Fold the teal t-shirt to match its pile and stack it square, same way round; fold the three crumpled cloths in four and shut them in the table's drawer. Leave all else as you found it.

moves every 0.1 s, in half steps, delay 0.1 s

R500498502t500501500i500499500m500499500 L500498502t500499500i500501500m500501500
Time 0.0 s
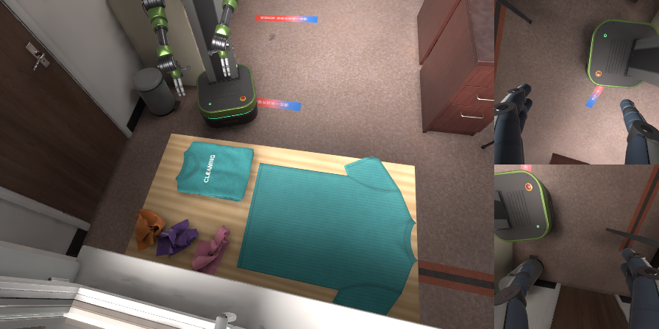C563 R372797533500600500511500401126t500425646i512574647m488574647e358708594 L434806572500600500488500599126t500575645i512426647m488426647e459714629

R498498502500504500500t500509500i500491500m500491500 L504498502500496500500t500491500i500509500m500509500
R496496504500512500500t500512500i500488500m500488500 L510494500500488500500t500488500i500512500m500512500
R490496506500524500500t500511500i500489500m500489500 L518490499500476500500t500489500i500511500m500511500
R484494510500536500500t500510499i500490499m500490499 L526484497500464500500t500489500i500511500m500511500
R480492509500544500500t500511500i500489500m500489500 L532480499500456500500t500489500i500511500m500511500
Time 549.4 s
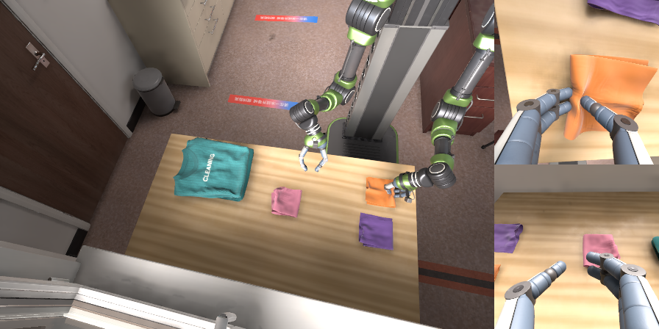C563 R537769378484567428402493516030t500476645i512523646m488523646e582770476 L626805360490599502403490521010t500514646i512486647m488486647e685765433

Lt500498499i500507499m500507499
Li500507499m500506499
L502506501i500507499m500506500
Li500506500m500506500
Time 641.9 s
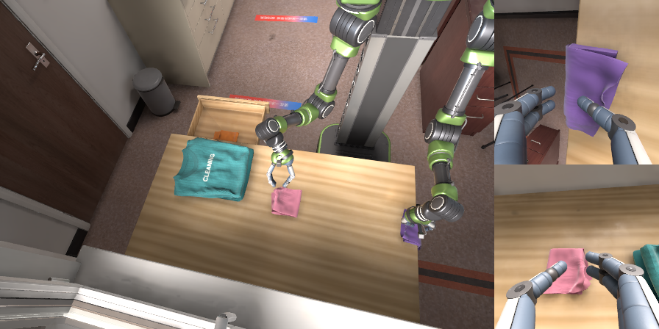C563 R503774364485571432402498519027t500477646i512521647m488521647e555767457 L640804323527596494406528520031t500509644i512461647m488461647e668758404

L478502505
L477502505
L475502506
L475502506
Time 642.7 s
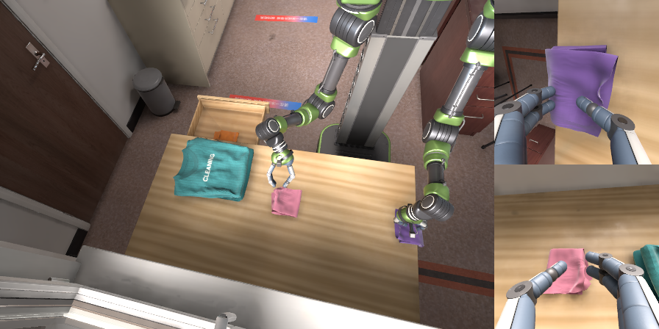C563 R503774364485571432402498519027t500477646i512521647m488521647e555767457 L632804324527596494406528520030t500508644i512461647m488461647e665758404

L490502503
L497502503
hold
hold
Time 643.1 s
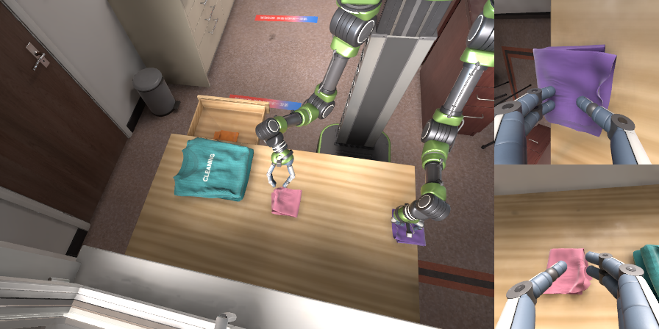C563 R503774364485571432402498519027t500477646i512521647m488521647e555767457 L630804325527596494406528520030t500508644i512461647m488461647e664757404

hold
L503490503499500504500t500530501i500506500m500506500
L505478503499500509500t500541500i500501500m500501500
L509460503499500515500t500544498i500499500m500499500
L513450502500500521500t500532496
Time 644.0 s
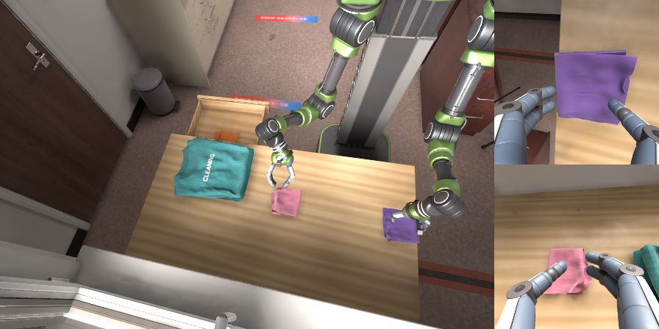C563 R503774364485571432402498519027t500477646i512521647m488521647e555767457 L632796325512599494403513520075t500553643i512461647m488461647e668759405

L544486499505496542500t500493501
L543486497503496543500
L544488499505496542500
L544490499505496542500
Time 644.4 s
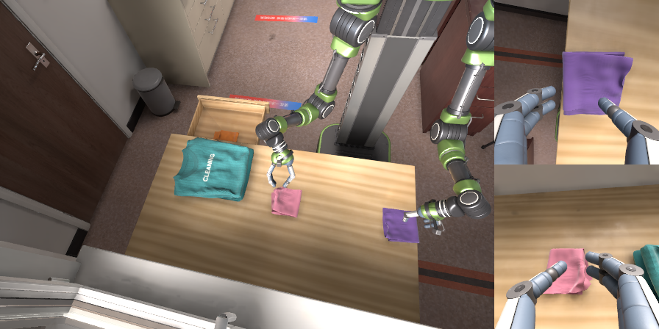C563 R503774364485571432402498519027t500477646i512521647m488521647e555767457 L638793324488599496402489518062t500540645i512461647m488461647e676760406

L544492499505496542500
L544494499505496542500
L542500499503494543500
L540504500503492541500
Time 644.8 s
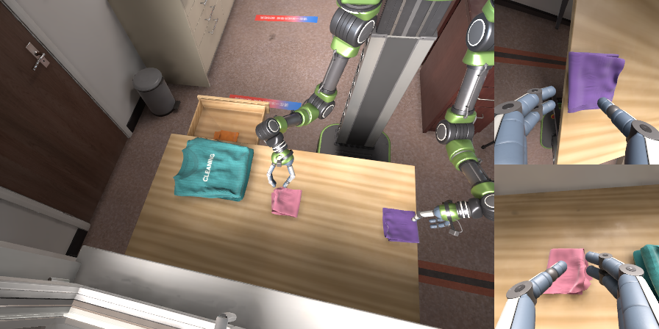C563 R503774364485571432402498519027t500477646i512521647m488521647e555767457 L645791324464593499408465515062t500540646i512461647m488461647e682761407

L538512500503490541500
L537516499503488541500
L535520499505488541500
L535520499505488541500
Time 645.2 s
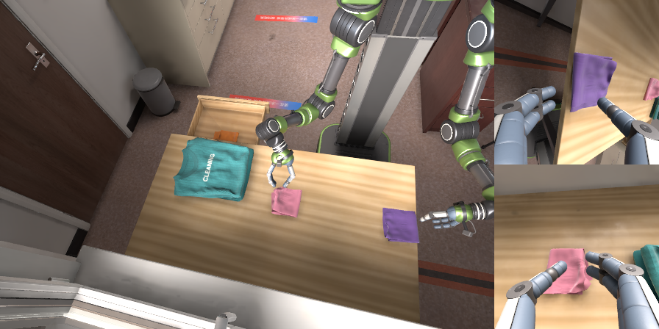C563 R503774364485571432402498519027t500477646i512521647m488521647e555767457 L650793324443582498418444510062t500540646i512461647m488461647e687762409

L535522499503488541500
L535522499503488541500
L534522500503488541500
L532524500504488539500
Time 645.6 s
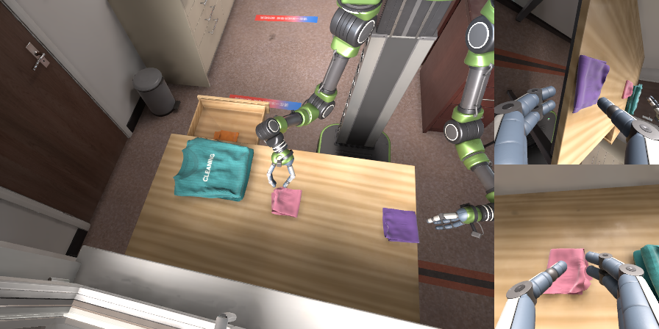C563 R503774364485571432402498519027t500477646i512521647m488521647e555767457 L656796323425566495433426504062t500540646i512461647m488461647e691762409

L526532502503490537500
L520542502503490535500
L511552501502492531500
L503560501502492527500
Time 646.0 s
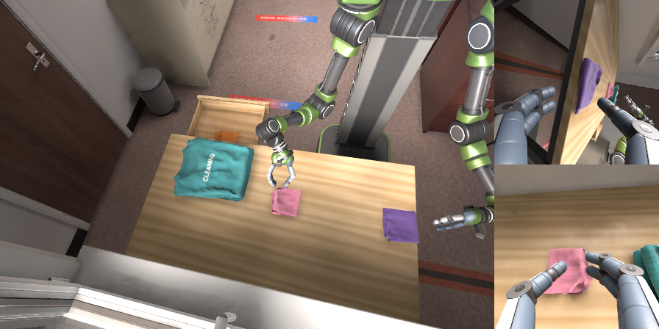C563 R504774364485571432402498519027t500477646i512521647m488521647e555767457 L660801323413549491451413498062t500540646i512461647m488461647e695760407

L500558500500494521500
L497544505501494516500
L497524505501496510500
L498510507
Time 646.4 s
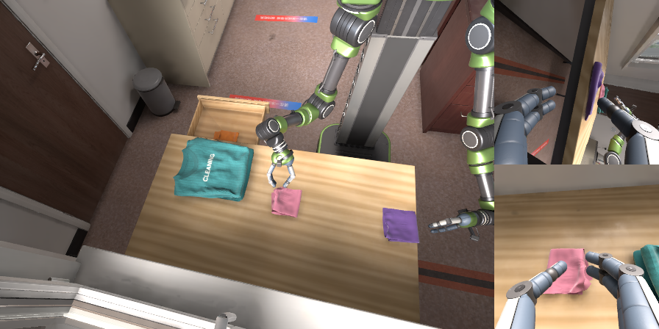C563 R504774364485571432402498519027t500477646i512521647m488521647e555767457 L660810322407536487465407496062t500540646i512461647m488461647e699752394

hold
hold
hold
hold
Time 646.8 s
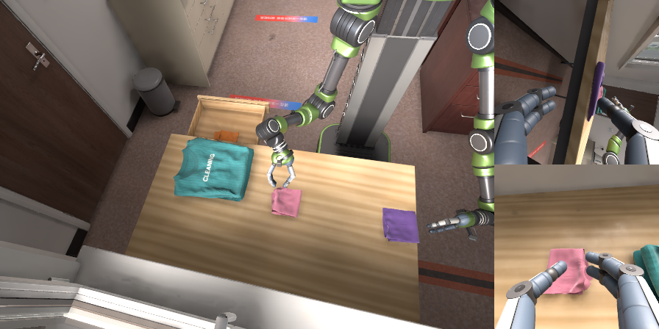C563 R504774364485571432402498519027t500477646i512521647m488521647e555767457 L660811323407534487467406495062t500540646i512461647m488461647e700748390

Le503486484
hold
Le500502500
Le492524521
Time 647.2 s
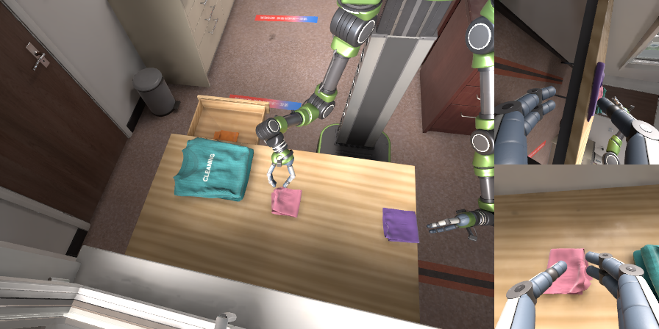C563 R504774364485571432402498519027t500477646i512521647m488521647e555767457 L660811323407534487467406495062t500540646i512461647m488461647e701746388

Le489534531
Le490532528
Le493528523
Le493524519
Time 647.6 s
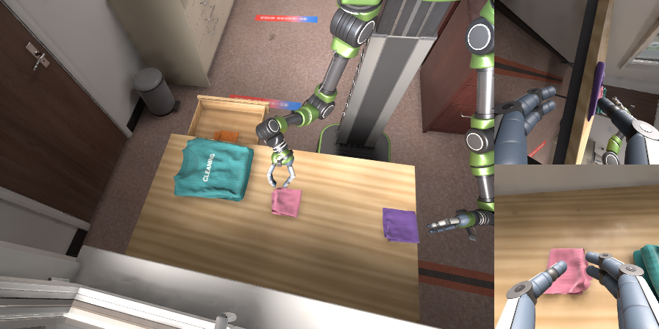C563 R503774364485571432402498519027t500477646i512521647m488521647e555768456 L660811323407534487466406495062t500540646i512461647m488461647e700751392

Le493524519
Le495524516
Le495524516
Le494522514
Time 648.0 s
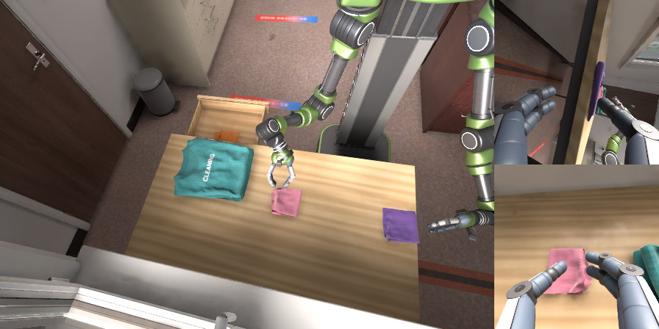C563 R504774364485571432402498519027t500477646i512521647m488521647e554769456 L660811323407534487466406495062t500540646i512461647m488461647e699755396

Le496522514
Le495522512
Le495520512
Le497520509
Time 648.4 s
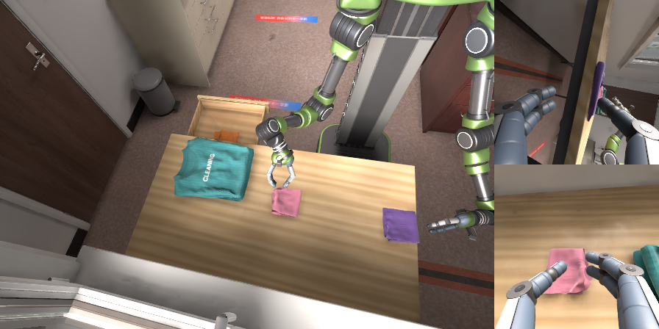C563 R504774364485571432402498519027t500477646i512521647m488521647e554771456 L660811323407534487466406495062t500540646i512461647m488461647e698759399

Le497518509
Le497518509
hold
Re494508496 Le497516505
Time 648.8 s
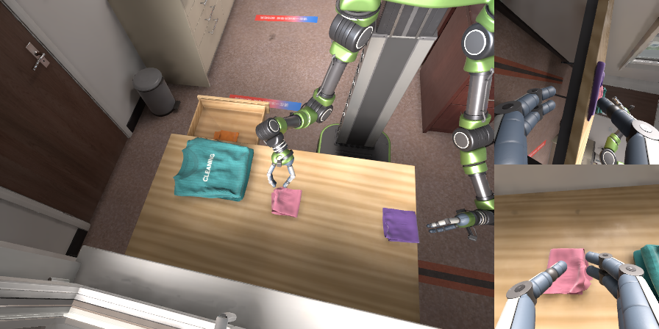C563 R504774364485571432402498519027t500477646i512521647m488521647e553772455 L660811323407534487466406495062t500540646i512461647m488461647e697762401

hold
Le497516505
hold
hold
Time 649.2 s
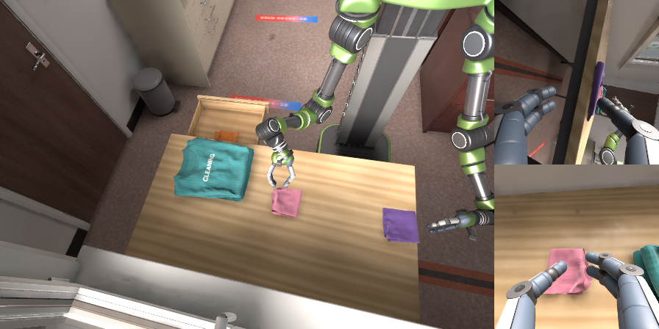C563 R503774364485571432402498519027t500477646i512521647m488521647e553774455 L660811323407534487466406495062t500540646i512461647m488461647e697765402

Le498508501
hold
hold
hold
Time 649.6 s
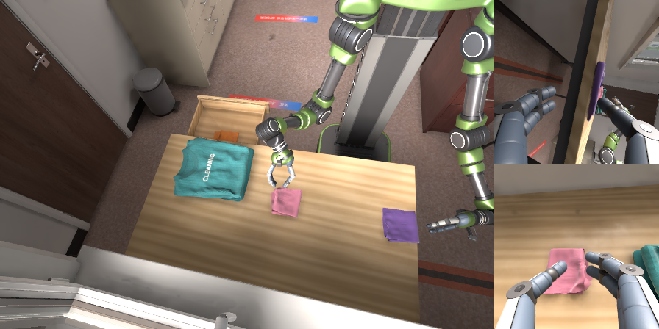C563 R503774364485571432402498519027t500477646i512521647m488521647e552774454 L660811323407534487466406495062t500540646i512461647m488461647e696766403

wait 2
L496498499
L491498499
L487496498
L487496498
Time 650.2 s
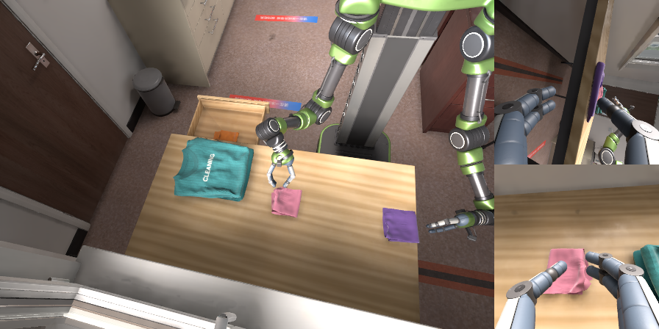C563 R504774364485571432402498519027t500477646i512521647m488521647e552775454 L659811323407534487466406495062t500540646i512461647m488461647e696766403

L486496496
L486496496
L486496496
L486496496
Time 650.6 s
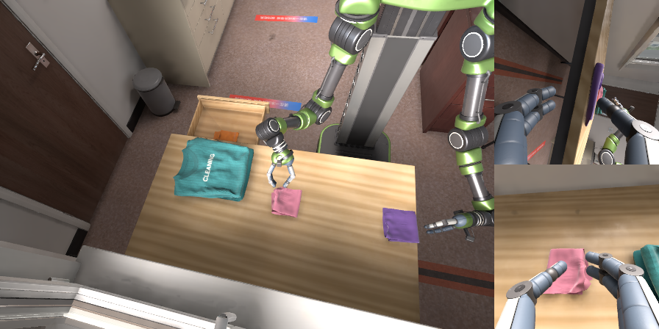C563 R503774364485571432402498519027t500477646i512521647m488521647e552775454 L657811322407534487466406495062t500540646i512461647m488461647e695767403

L487496498
L487494498
L487494498
L486496496
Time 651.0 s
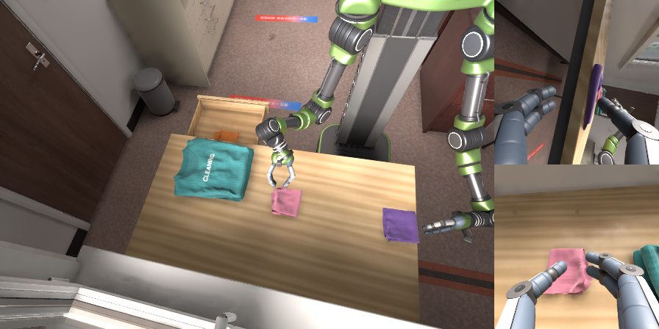C563 R503774364485571432402498519027t500477646i512521647m488521647e552775454 L655810321407534487466406495062t500540646i512461647m488461647e694767403

L487498498500502500500
L485498500
L486498502
L486498502
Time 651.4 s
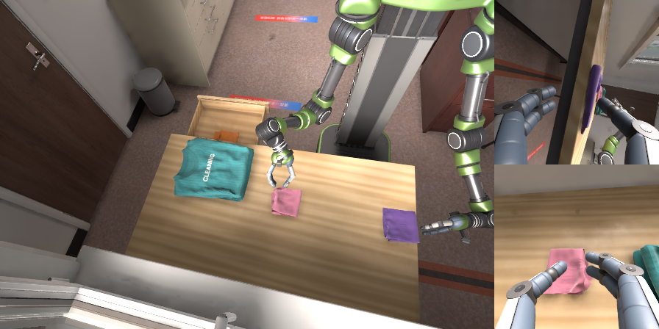C563 R503774364485571432402498519027t500477646i512521647m488521647e552775454 L652810321407534488466406495062t500540646i512461647m488461647e693766402

L487500504
L485500505
L485500505
L485500505
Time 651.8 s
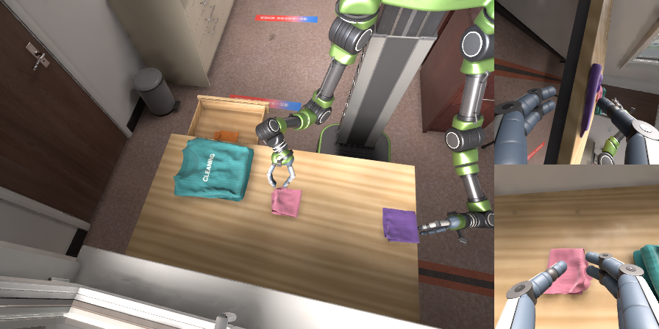C563 R503774364485571432402498519027t500477646i512521647m488521647e552775454 L650810321407534488466406495062t500540646i512461647m488461647e692767403

L487500504
L487500504
L487500504
L485500505
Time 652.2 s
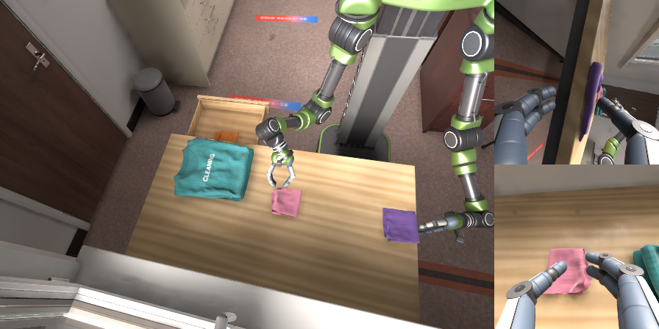C563 R503774364485571432402498519027t500477646i512521647m488521647e552775454 L647811321407534488466406495062t500540646i512461647m488461647e691767404

L485500505
L484498503
L486498502
L486500502
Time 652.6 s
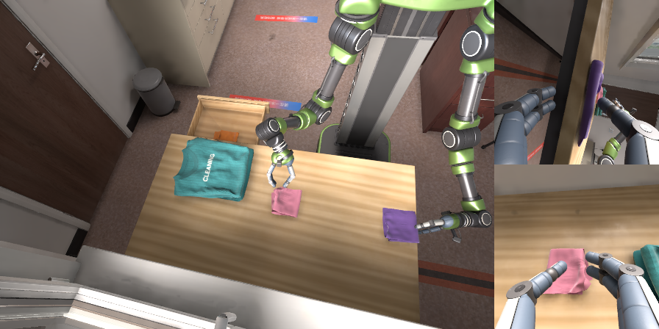C563 R503774364485571432402498519027t500477646i512521647m488521647e552775454 L645811322407534488466406495062t500540646i512461647m488461647e690768405

L487500504
L487500504
hold
hold
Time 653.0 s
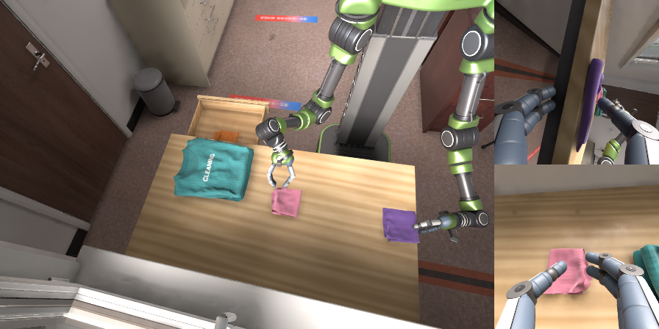C563 R503774364485571432402498519027t500477646i512521647m488521647e552775454 L642811322407534488466406495062t500540646i512461647m488461647e689768405

L499498503
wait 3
L501508502
L501518502498498501500
L501524502
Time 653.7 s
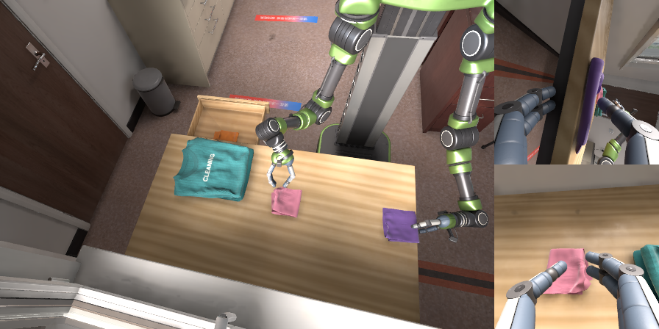C563 R503774364485571432402498519027t500477646i512521647m488521647e552775454 L642811322407534488466406495062t500540646i512461647m488461647e689769406

L501522502
L500514500
hold
L504502501
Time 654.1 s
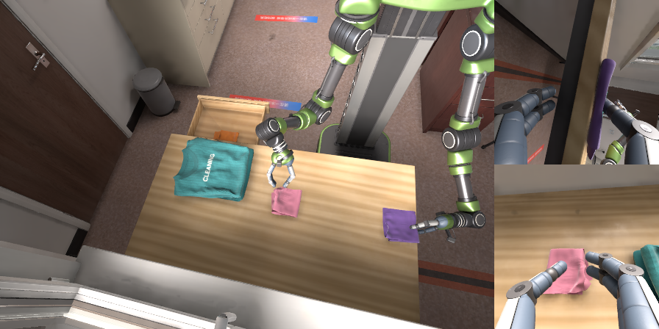C563 R503774364485571432402498519027t500477646i512521647m488521647e552775454 L642815322407534487467406496062t500540646i512461647m488461647e689767403

L508500499
L515500500
L518500498
L520500498t500498500
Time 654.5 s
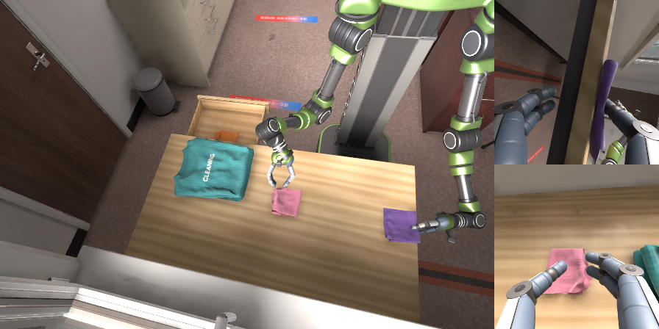C563 R503774364485571432402498519027t500477646i512521647m488521647e552775454 L643815322407534487467406496063t500541646i512461647m488461647e690766402

L520498498
L520498498t500497500
L520498498
L516498499
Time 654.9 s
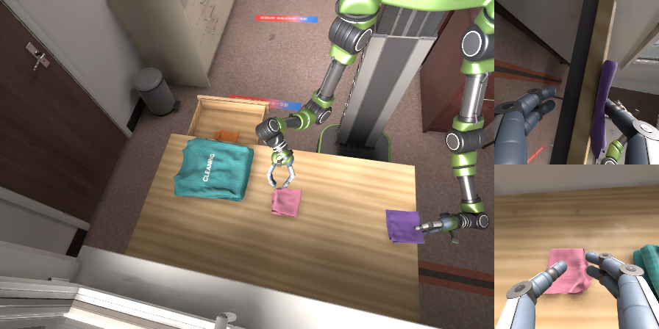C563 R503774364485571432402498519027t500477646i512521647m488521647e552775454 L646815321407534487467406496063t500541646i512461647m488461647e691765400

L512498498t500497499
hold
hold
Lt500498500
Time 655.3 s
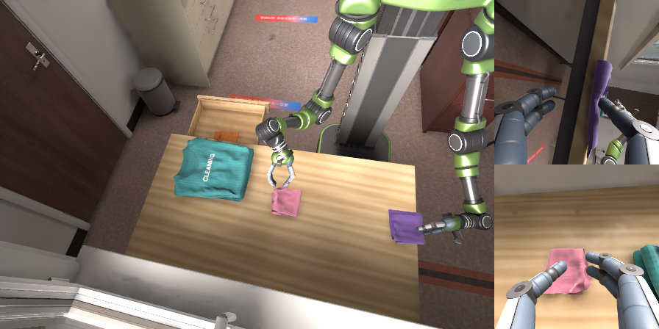C563 R503774364485571432402498519027t500477646i512521647m488521647e552775454 L648815320407534487467406496062t500540645i512461647m488461647e692764399

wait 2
L501490502501500497500
L499482503
L491480505
L483486507t500501500
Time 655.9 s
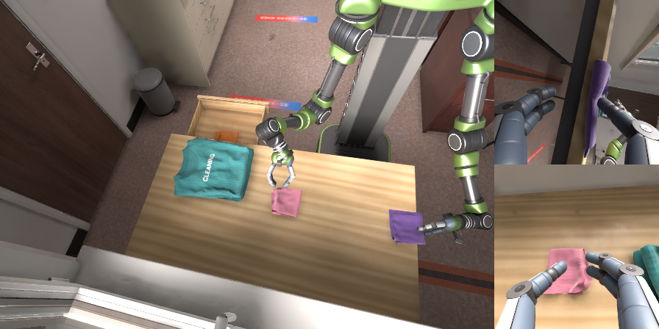C563 R503774364485571432402498519027t500477646i512521647m488521647e552775454 L648815320407535487466406495061t500539645i512461647m488461647e692765400

L483498507
L489508506
L497514503
L501514502
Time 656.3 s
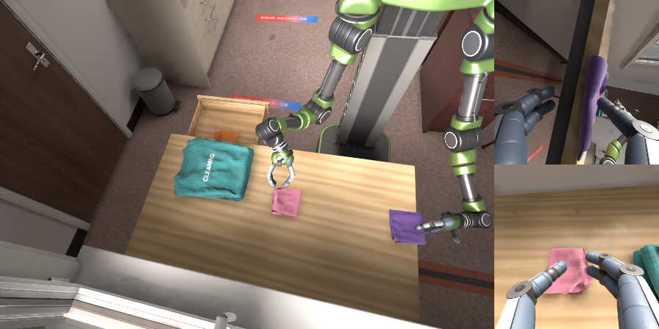C563 R503774364485571432402498519027t500477646i512521647m488521647e552775454 L646813321407535487465406495061t500539645i512461647m488461647e691767403

hold
hold
L504500501
L508500499
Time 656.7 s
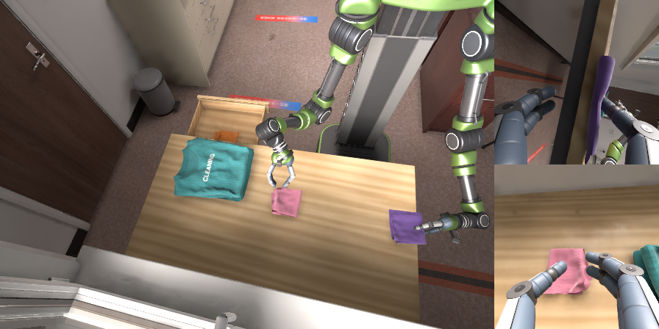C563 R503774364485571432402498519027t500477646i512521647m488521647e552775454 L646815321407535487466406495062t500541645i512461647m488461647e691766401

L514500498
L516500497
hold
L506496500t500498501
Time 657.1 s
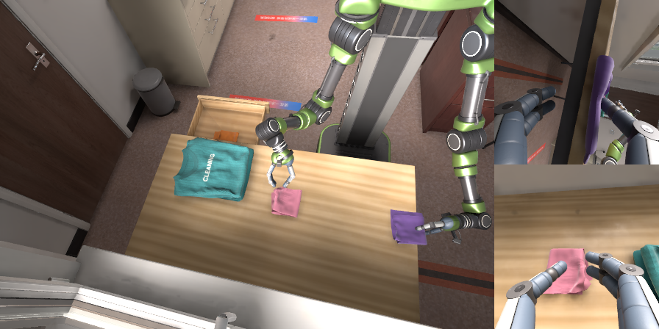C563 R503774364485571432402498519027t500477646i512521647m488521647e552775454 L648816321407535487466406495063t500541645i512461647m488461647e692765400

L503490501
L501480502
L497472503t500498500
L493468504
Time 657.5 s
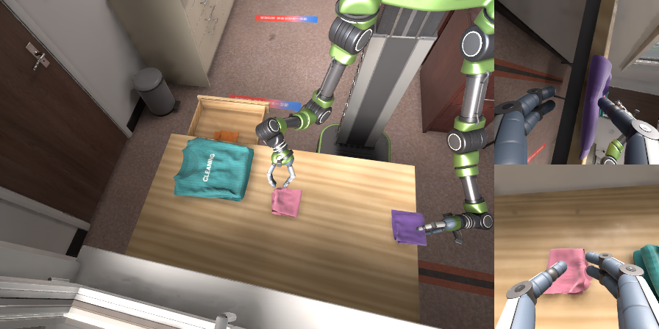C563 R503774364485571432402498519027t500477646i512521647m488521647e552775454 L648815320407535487466406495062t500540646i512461647m488461647e692765400

L489466499t500500499
L487466494
L490468495
L493468498t500501500
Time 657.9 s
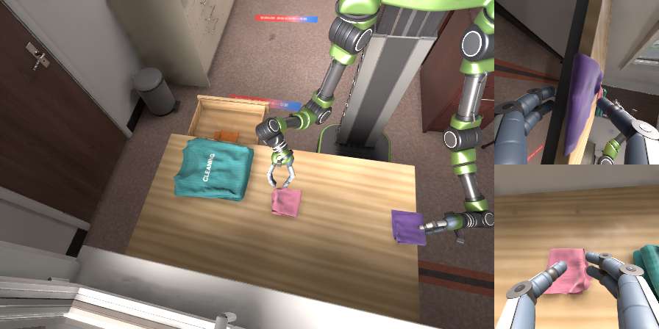C563 R503774364485571432402498519027t500477646i512521647m488521647e552775454 L647809320407535487465406495061t500539645i512461647m488461647e691768404

L498470501
L501470502
L501476502
L501480502
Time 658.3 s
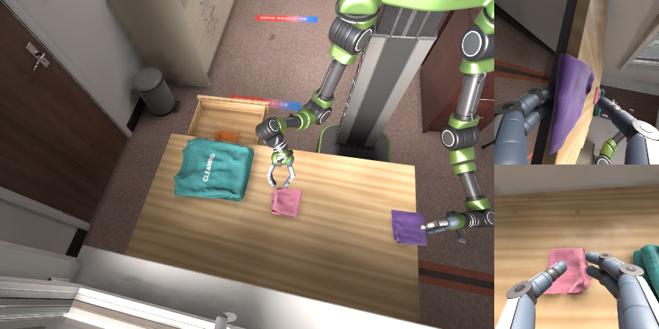C563 R503774364485571432402498519027t500477646i512521647m488521647e552775454 L646805320407535487465406495062t500540645i512461647m488461647e690769407

L500486500
hold
hold
L501498502
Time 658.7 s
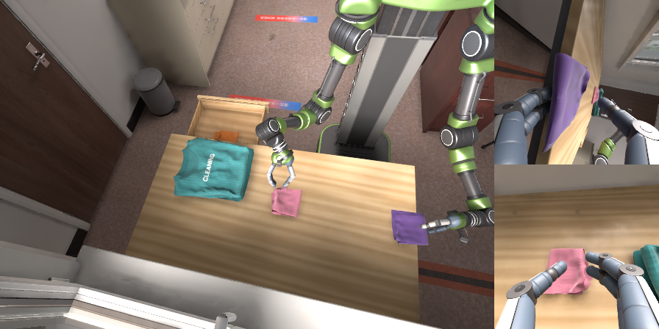C563 R503774364485571432402498519027t500477646i512521647m488521647e552775454 L646802320407535487465406495062t500540645i512461647m488461647e690770408

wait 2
L503502501t500495500i500505500m500505500
L503504503501502502500
L505506503t500495500i500505500m500505500
L505506503t500495500i500505500m500505500
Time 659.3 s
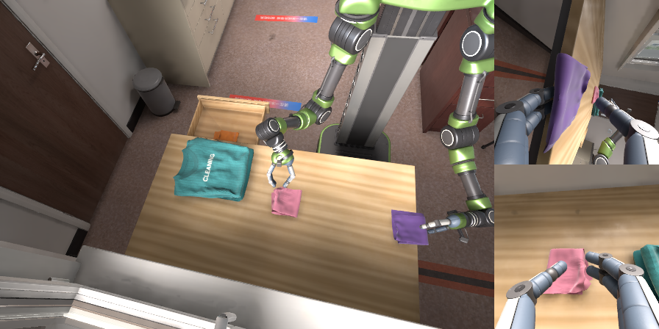C563 R503774364485571432402498519027t500477646i512521647m488521647e552775454 L646803320407534488466406495054t500536645i512465647m488465647e690769407

L504506501t500495500i500505500m500505500
L503506501t500495500i500505500m500505500
L503506501t500495500i500505500m500506500
L505506503t500495500i500505500m500506500
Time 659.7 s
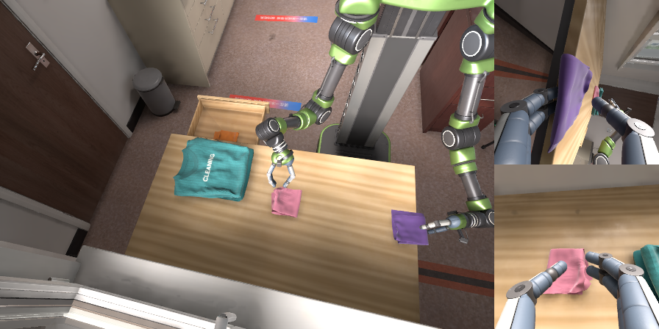C563 R503774364485571432402498519027t500477646i512521647m488521647e552775454 L647804320407534488466406495044t500531645i512470647m488470647e690769406

L505506503t500495500i500505500m500506500
L505506503t500495500i500505500m500506500
L503506503t500495500i500505500m500506500
L503504501t500495500i500505500m500506500
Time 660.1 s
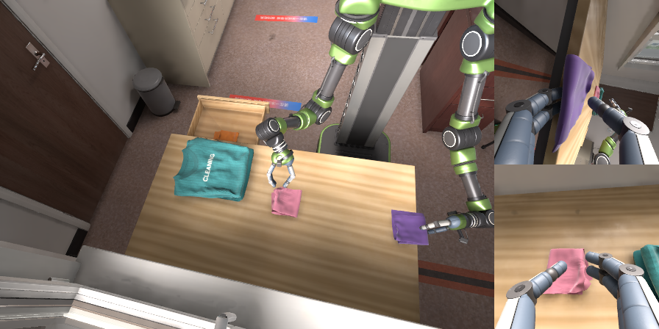C563 R503774364485571432402498519027t500477646i512521647m488521647e552775454 L648805320407534488466406495031t500525645i512476647m488477647e691768405

L504504501t500495500i500505500m500506500
L504506501t500495500i500505500m500506500
L505506503t500495500i500505500m500506500
L503506503t500495500i500505500m500506500
